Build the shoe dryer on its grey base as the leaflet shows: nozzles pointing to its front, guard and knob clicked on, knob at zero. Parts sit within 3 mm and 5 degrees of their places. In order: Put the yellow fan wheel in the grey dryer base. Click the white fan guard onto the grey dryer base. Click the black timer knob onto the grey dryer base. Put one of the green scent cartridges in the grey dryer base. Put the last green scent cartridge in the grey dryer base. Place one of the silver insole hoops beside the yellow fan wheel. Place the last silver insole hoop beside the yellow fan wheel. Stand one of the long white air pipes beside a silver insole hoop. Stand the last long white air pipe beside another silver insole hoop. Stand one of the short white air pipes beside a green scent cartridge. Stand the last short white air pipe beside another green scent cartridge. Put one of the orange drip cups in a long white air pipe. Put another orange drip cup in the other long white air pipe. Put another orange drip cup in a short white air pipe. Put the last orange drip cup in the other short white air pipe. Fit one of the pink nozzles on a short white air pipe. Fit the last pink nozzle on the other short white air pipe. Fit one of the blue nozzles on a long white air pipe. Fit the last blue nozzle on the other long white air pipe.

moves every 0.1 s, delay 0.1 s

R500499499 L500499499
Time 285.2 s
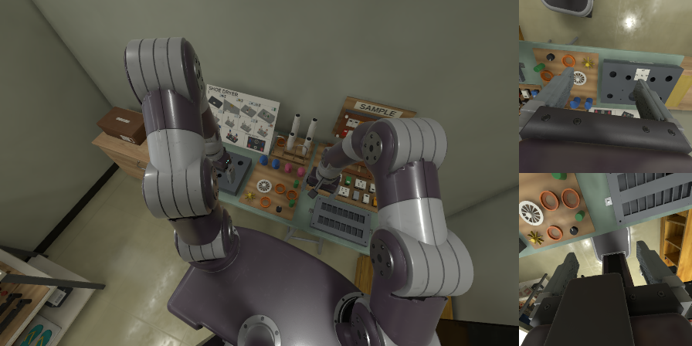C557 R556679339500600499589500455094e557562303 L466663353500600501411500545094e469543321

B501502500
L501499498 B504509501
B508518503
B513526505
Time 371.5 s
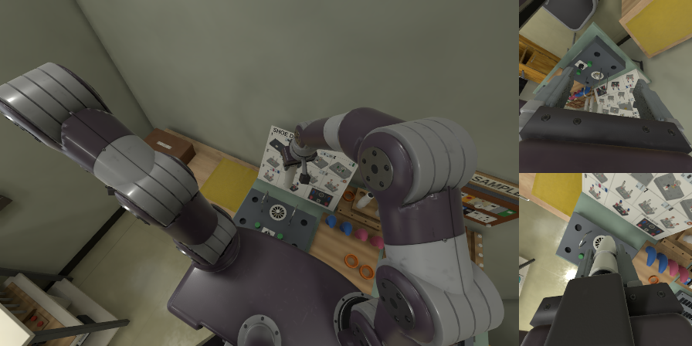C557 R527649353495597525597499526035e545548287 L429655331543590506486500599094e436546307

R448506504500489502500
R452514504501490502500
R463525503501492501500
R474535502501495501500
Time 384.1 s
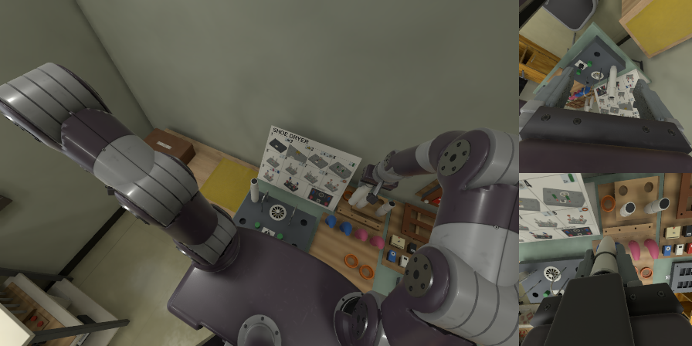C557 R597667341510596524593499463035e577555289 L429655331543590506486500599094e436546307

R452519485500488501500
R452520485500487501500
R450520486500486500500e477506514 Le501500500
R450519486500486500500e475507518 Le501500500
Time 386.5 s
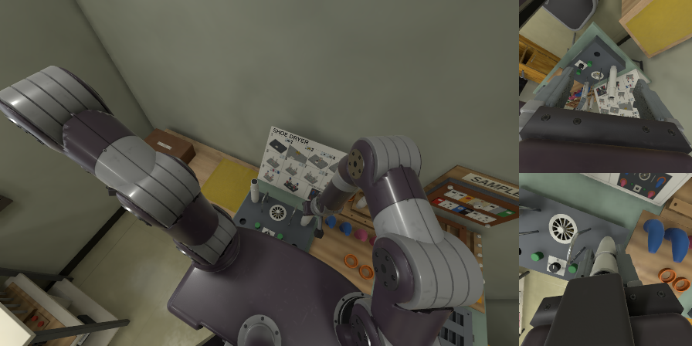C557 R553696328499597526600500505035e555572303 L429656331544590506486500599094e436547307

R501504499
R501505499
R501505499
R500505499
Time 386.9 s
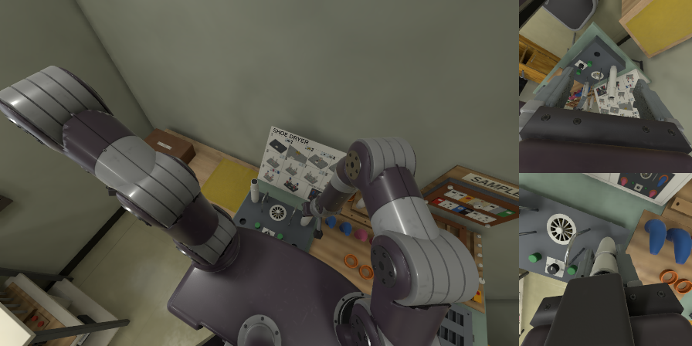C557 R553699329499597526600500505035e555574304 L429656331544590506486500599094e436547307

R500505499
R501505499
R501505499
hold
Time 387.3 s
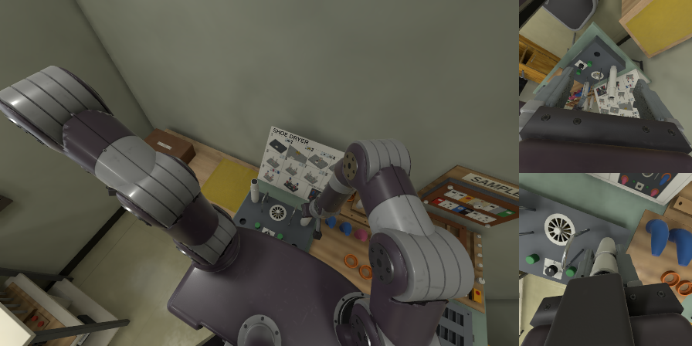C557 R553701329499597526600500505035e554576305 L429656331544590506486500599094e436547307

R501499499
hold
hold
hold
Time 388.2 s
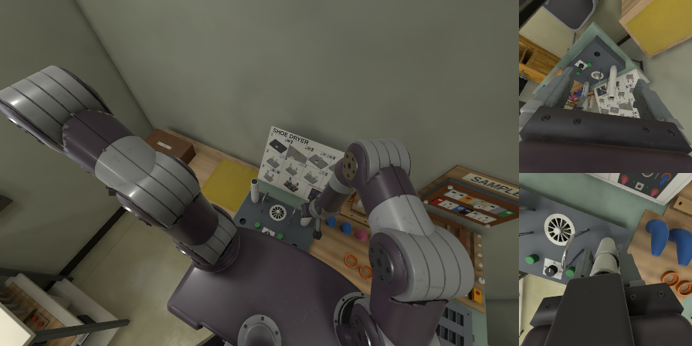C557 R553701329499597526600500505052e554576305 L429656331544590506486500599094e436547307

hold
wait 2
R501485498
R501470499
R502458499
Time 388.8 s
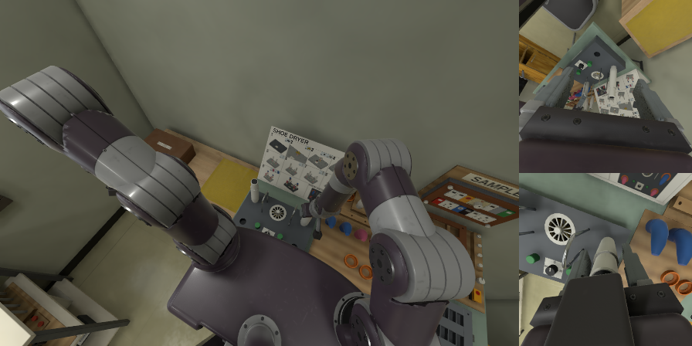C557 R553699328499597526600500505052e554574304 L429656331544590506486500599094e436547307

R504450500500501500500
R510449502499503500500
R517453504498505500506e510462479 Le501500500
R525465507497508500500
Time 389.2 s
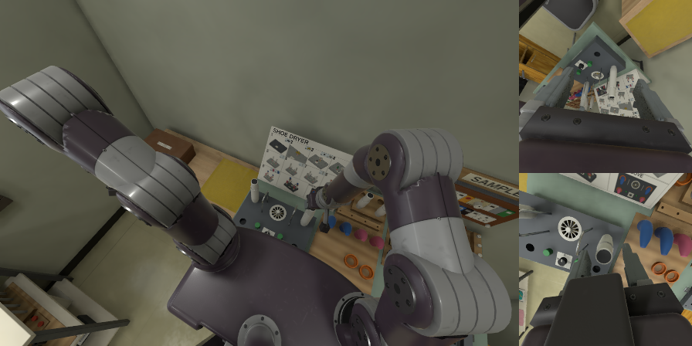C557 R555679329499597526600500503052e556557293 L429656331544590506486500599094e436547307

R533479509496510500500
R543494512495512500500
R550505514495513500500
R551513515495513501500
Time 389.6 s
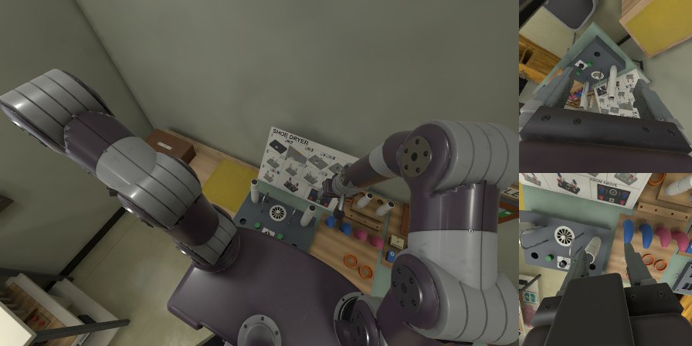C557 R568670333502598520599500489058e564551291 L429657331544590506486500599094e436548307

R550519514496513501500
R549523514496512500500
R547525513496511500500
R545526512496510500500
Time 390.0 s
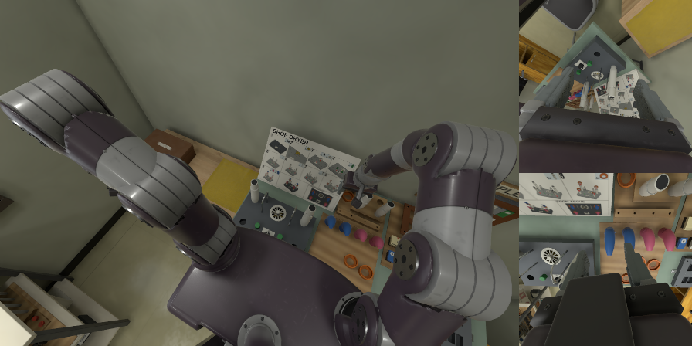C557 R588678340503599512596501471058e576561298 L429657331544590506486500599094e436548307

R545528512496509501500
R545528512496509501500
R544528512497508501500
R542529512497507501500
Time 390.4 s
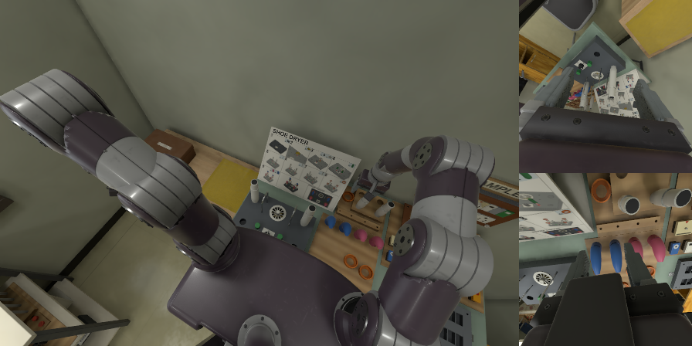C557 R608690346502600505590500457058e589578305 L429657331544590506486500599094e436548307

R538530511497507501500
R527527507499505500500
R515523503
R506513501501501499500
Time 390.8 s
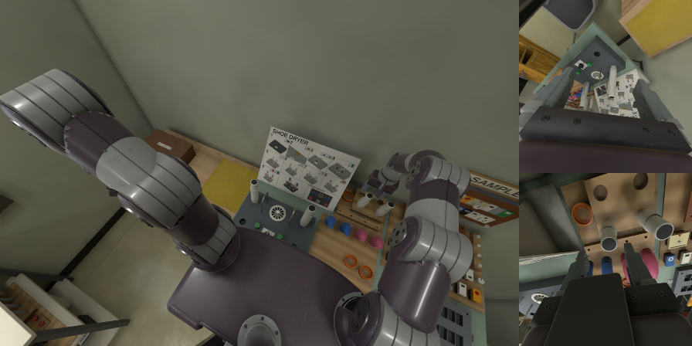C557 R622703350499600500586500449058e597597307 L429657331543590506486500599094e435548306

R502504499
hold
hold
R500509499
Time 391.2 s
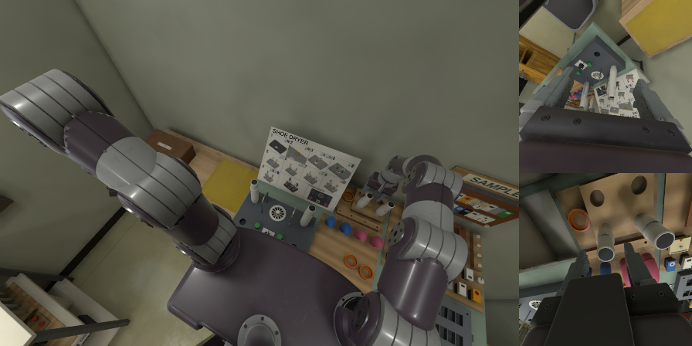C557 R624707351500600500586500448058e598601308 L429657331544590506486500599094e436548307

R500520499
R500526499
R501527499
R500525499
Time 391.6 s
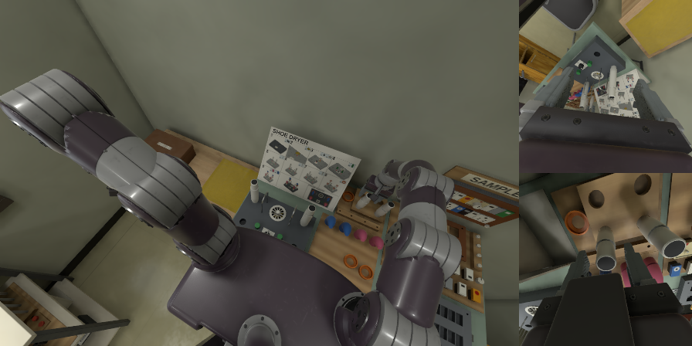C557 R624714351500600500586500448058e598608308 L429657331543590506486500599094e436548307

R500521499
R500516499
R500512499
R500507499
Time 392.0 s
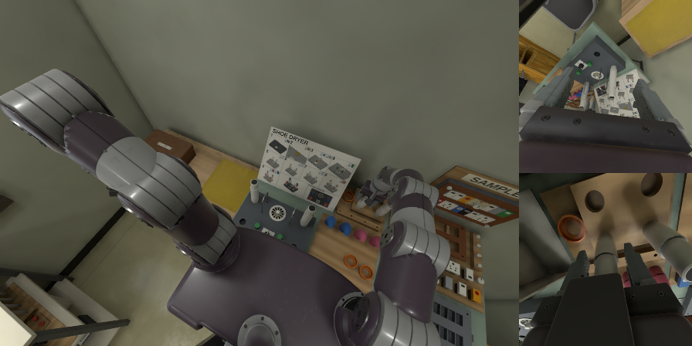C557 R624724351500600500586500448058e598618307 L429657331543590506486500599094e436548307

hold
hold
R501499499500500500460
R500499499500500500460
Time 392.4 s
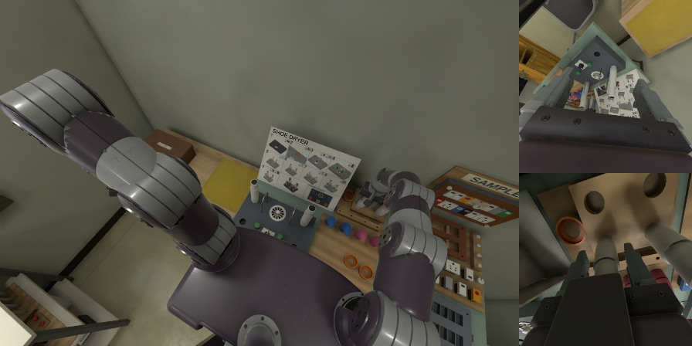C557 R624726351500600500586500448058e598621307 L429657331544590506486500599094e436548307

R500499499500500500460
hold
hold
hold
R500486499
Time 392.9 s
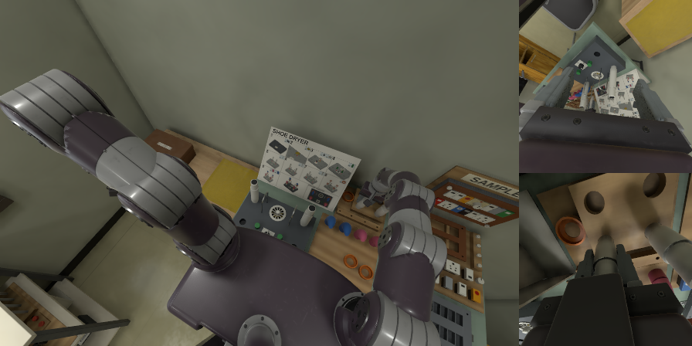C557 R624726351500600500586500448035e598621307 L429657331544590506486500599094e436548307

R499472498
R495467495
R488470489500499500500
R478474481499497501500
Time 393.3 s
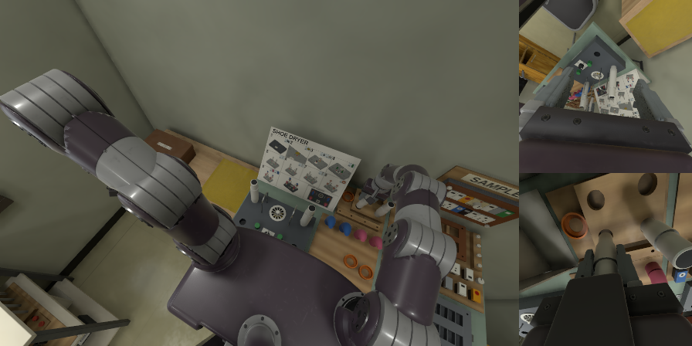C557 R623717350501600501586500448035e598610308 L429657331543590506486500599094e436548307

R468478473499496501500
R463479469499496501500
R460479467499496501500
R460480467499495501500
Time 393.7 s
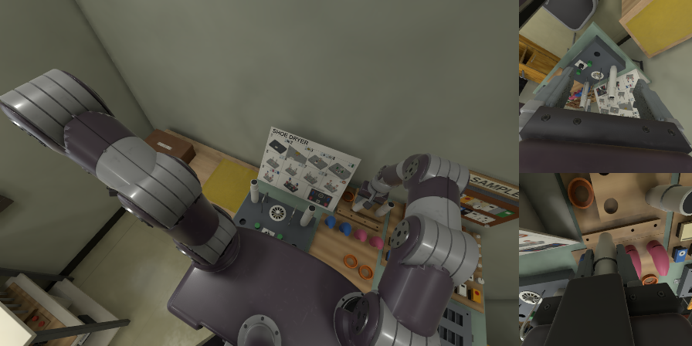C557 R611707341501600501588500453035e593590307 L429657331544590506486500599094e436548307

R460481467499494501500
R460481467499493501500
R460481467499493501500
R459482468499491501500
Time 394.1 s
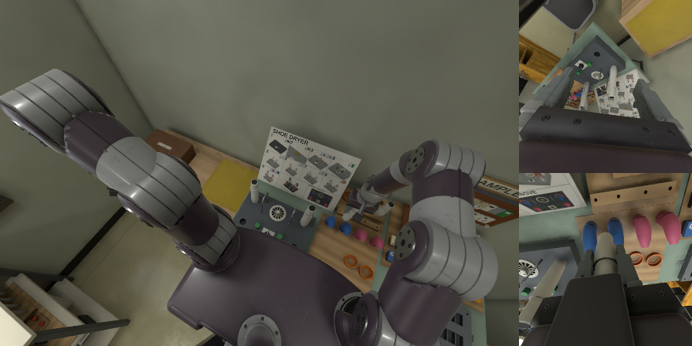C557 R593698327501600501592500461035e584576303 L429657331544590506486500599094e436548307

R458483470499489500500
R455485473499487500500
R453488476499485501500
R452491481500483501500
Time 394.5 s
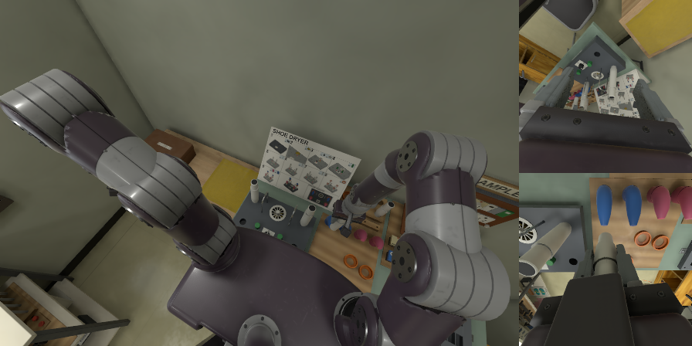C557 R575691315501600500597499476035e571565299 L429657331544590506486500599094e436548307

R453494486500482501500
R453497490499482501500
R454500495499482501500
R453504500500482500500
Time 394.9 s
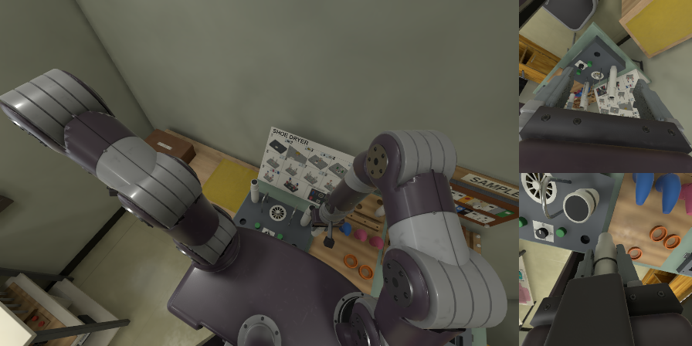C557 R554688309501600500600499502035e555562297 L429657331543590506486500599094e436548307

R451506504500482500500
R450509508500482501500
R450512511500484501500
R450513514500486501500
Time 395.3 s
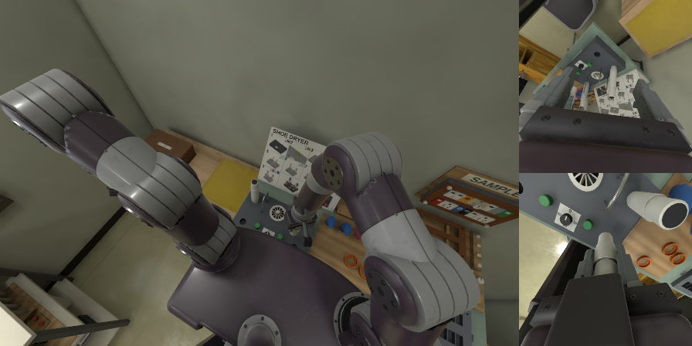C557 R534691311501600500596499529035e539565297 L429657331543590506486500599094e436548307

R450513516500487501500
R452514517500489502500
R452514517501490502500
R451514517501491501500
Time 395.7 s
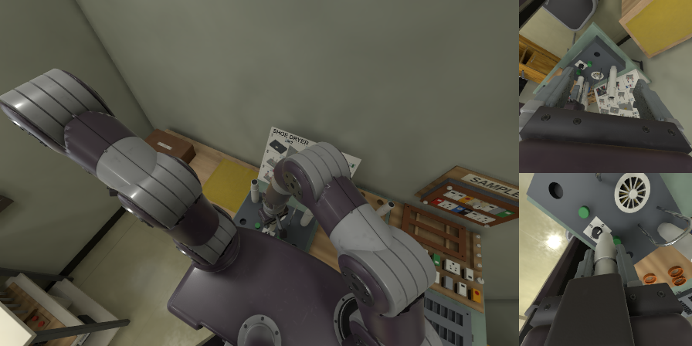C557 R512697318501600499588499547035e525574298 L429657331543590506486500599094e437547307

R451514517501492501500
R455515516500493501500
R461516514500494501500
R473518509501496501500
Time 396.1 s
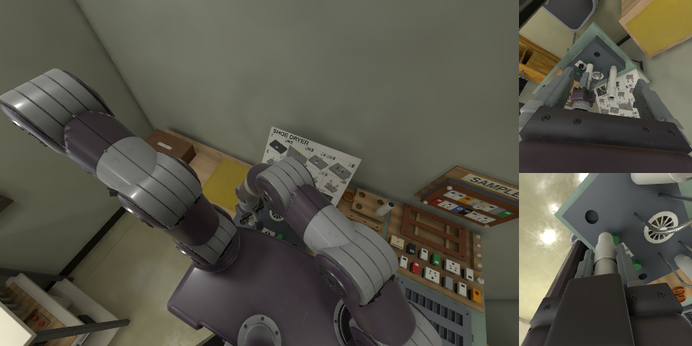C557 R492704326501600499582499557035e514586298 L429657331543590506486500599094e437547307

R486518505501498501500
R495512502
R499504500
hold
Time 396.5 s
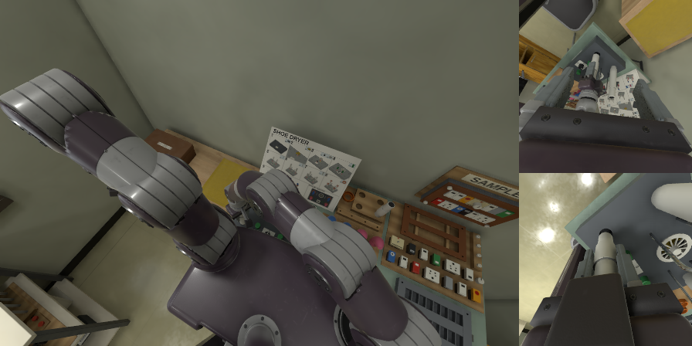C557 R484711329501600500580500560035e510596299 L429657331544590506486500599094e437547307

hold
hold
R501500501
R501502502
R501504501
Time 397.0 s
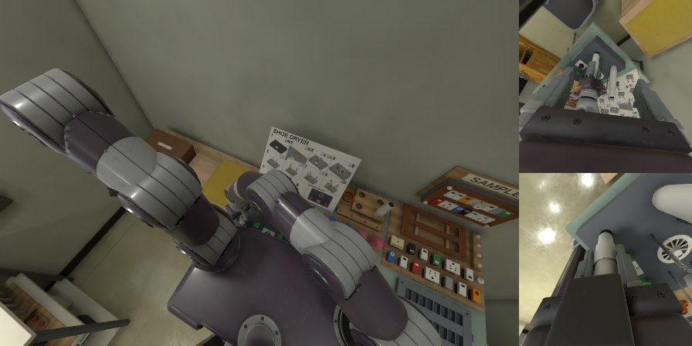C557 R484711329500600500580500560035e510596299 L429657331544590506486500599094e437547307

R501504499
R501505499
R501505499
R501504500
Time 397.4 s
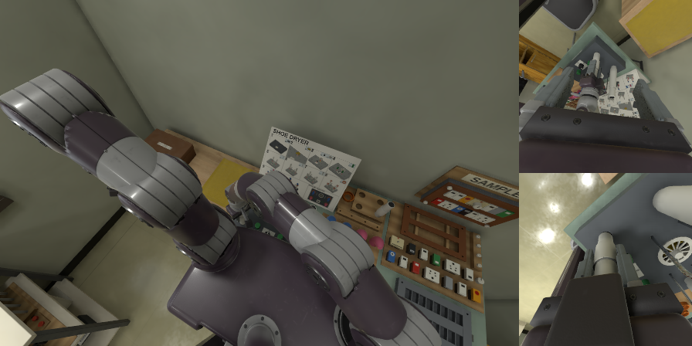C557 R484713330500600500580500560035e509598299 L429657331544590506486500599094e437547307

R501505499
R501505499
R500505499
R500504500
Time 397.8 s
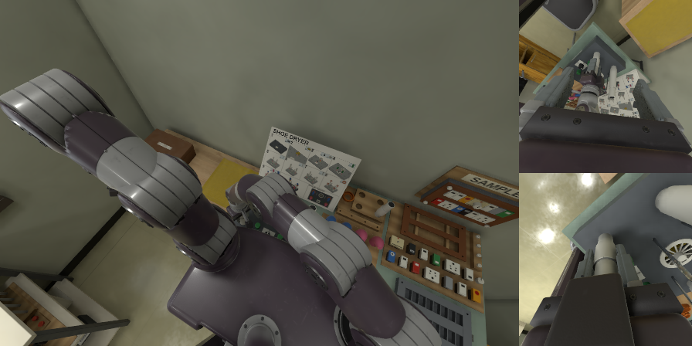C557 R484716330500600500580500560035e509601300 L429657331544590506486500599094e437547307

R501505499
R501505499
R501505499
R501504500
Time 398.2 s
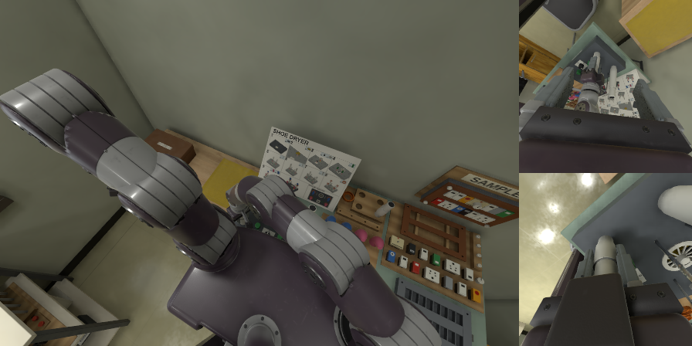C557 R484718330500600500580500560035e509603300 L429657331544590506486500599094e437547307

R501505500
R501505499
R501505499
R501503499
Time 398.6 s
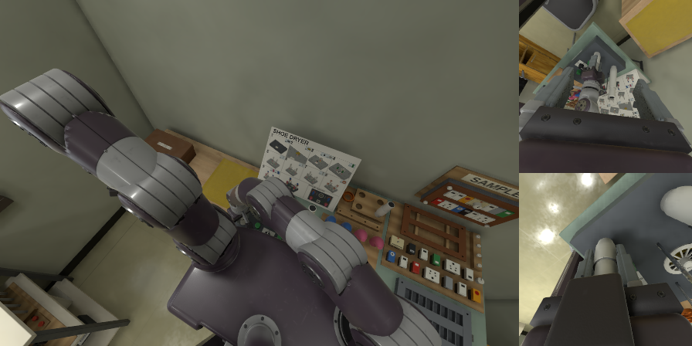C557 R484721330500600500580500560035e509605300 L429657331544590506486500599094e437547307

hold
hold
R501499500
hold
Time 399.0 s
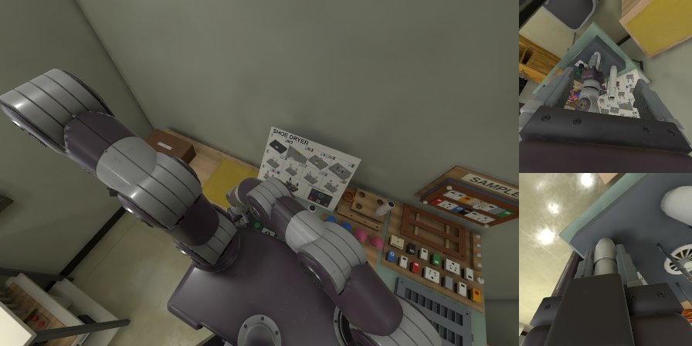C557 R484721330500600500580500560035e509606300 L429657331544590506486500599094e437547307

hold
hold
R500500500500500500525
hold
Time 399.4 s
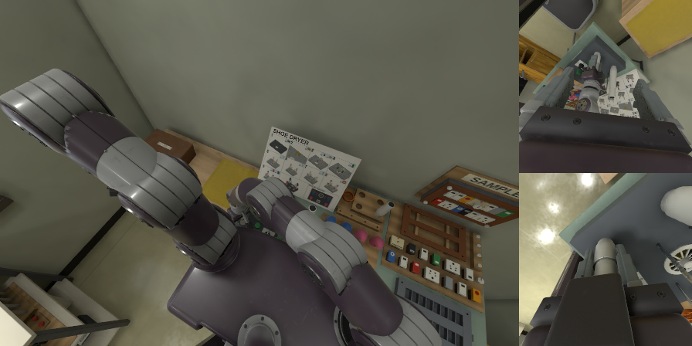C557 R484721330500600500580500560040e509605300 L429657331544590506486500599094e437547307

hold
R501499499
hold
hold
R501487499
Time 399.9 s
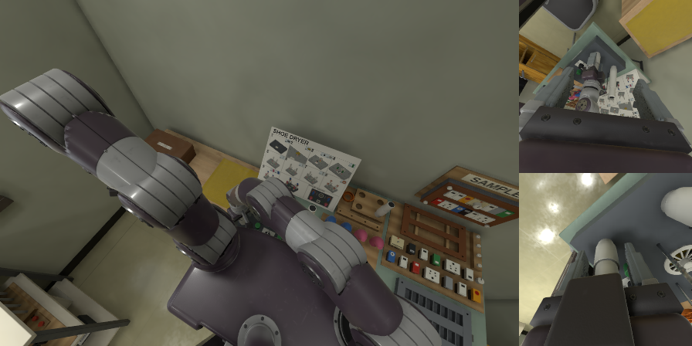C557 R484721330500600500580500560060e509606300 L429657331544590506486500599094e437547307

R501473499
R503460500
R508452501500502500500
R517449504501504500500
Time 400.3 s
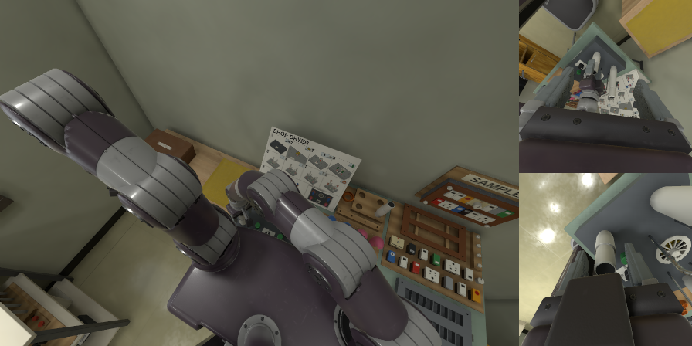C557 R485708330500600500580500560060e510596299 L429657331544590506486500599094e437547307

R527454507500506500497
R537462511500509500500
R545471514500511500500
R549481515500512500500
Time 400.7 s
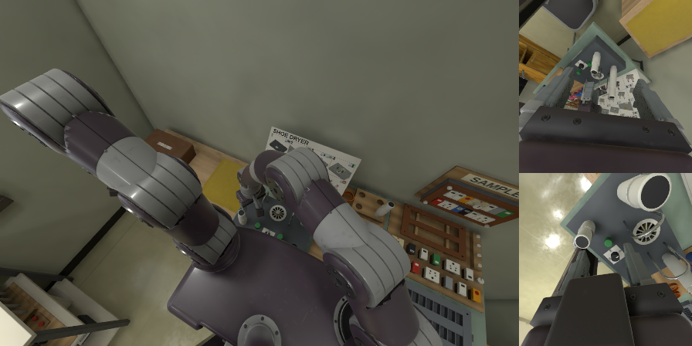C557 R497690334499600502586500551057e519577299 L429657331544590506486500599094e437547307

R551486515501513500500
R553490513501514500500
R555494511501514500500
R556498508501514499500
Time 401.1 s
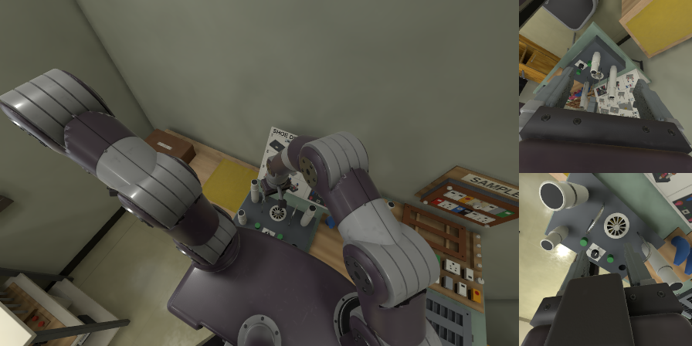C557 R519685340498600503595501533057e533570301 L429657331544590506486500599094e437547307

R557500506501515499500
R556501504502515499500
R556503502502514499500
R555505501501514499500
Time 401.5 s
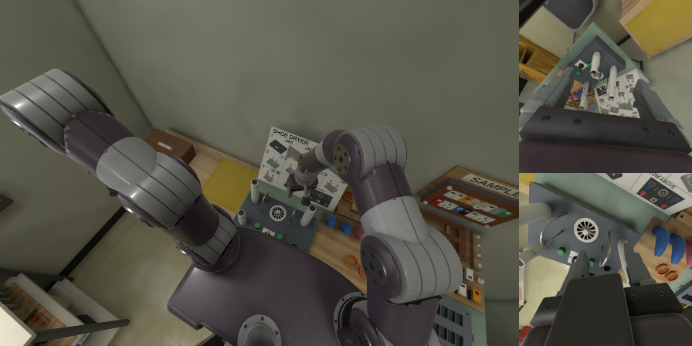C557 R543685343499600505599501511057e547568304 L429657331544590506486500599094e436548307

R556506499501515499500
R556507498502515499500
R556508497502515499500
R556509496502515499500
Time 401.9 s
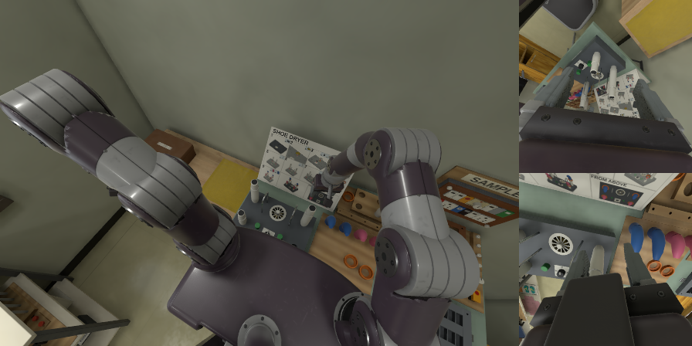C557 R566688343500600507599501489057e562569305 L429657331544590506486500599094e436548307

R556509495501514499500
R556509496501514499500
R556509496502514499500
R556509496502514498500
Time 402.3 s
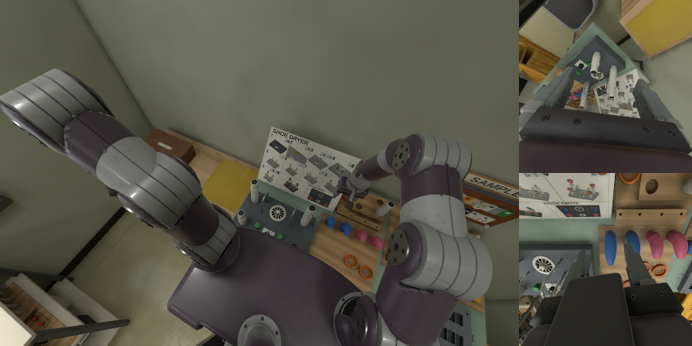C557 R590692341502600509595501468057e577573304 L429657331544590506486500599094e436548307

R556509495501513498500
R556509495501513499500
R556509495502512498500
R555509495502512498500
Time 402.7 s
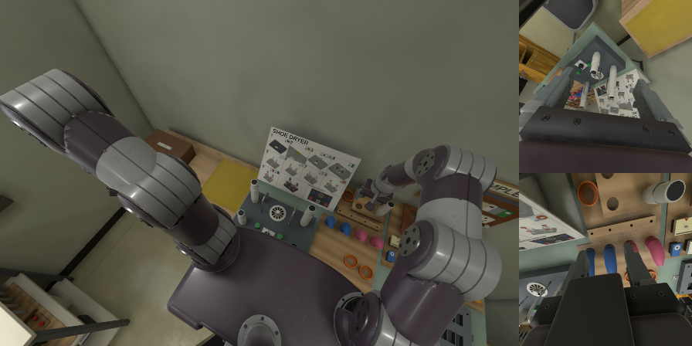C557 R613697340505599510587501450057e591580302 L429657331544590506486500599094e436548307

R555509494501511498500
R552509495501510498500
R547511496501509498500
R533515498501506499500
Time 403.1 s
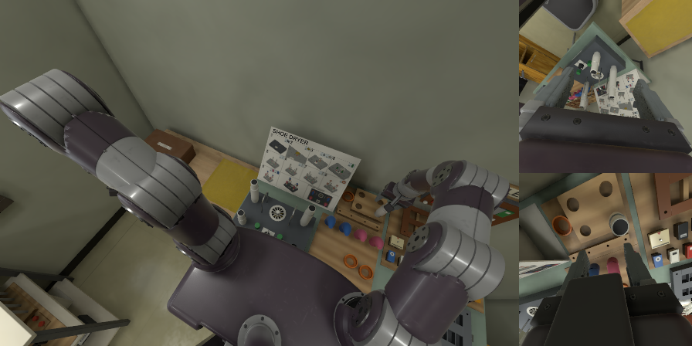C557 R635701339508599510578500437057e603588299 L429657331544590506486500599094e436548307

R519516499
R508510499
R502503499
hold
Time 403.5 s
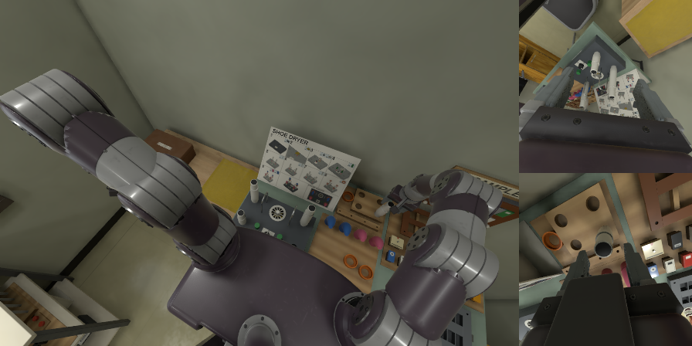C557 R642707339508599511576501435057e608597298 L429657331543590506486500599094e435548307

hold
R501508501
R501518503
R502524503
